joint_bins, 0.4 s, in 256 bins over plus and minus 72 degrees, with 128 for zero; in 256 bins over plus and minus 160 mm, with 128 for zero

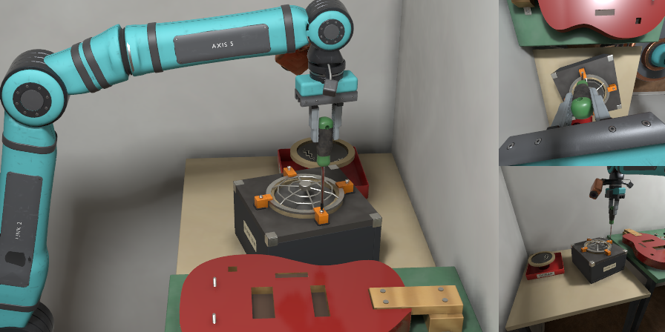R joints 33 7 77 0 96 -99, 618 -358 1101, 0 0 -100, -92 40 0, 31. Base. Camera -357 -1456 1814, 52 72 -47, 81 -59 -2

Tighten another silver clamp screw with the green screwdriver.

128 128 129 128 127 187 52 128 128 128
